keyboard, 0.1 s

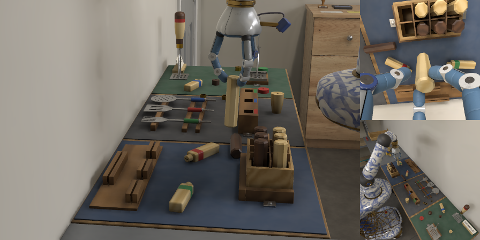R 119 289 1161, -2 100 0, -68 -1 -73, 30, tips 0 -23 146, 21 10 146, -21 10 146. Base. Camera 512, 0 32 95, 100 0 0

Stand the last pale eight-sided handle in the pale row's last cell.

> d11 r2 w3 q4 x15
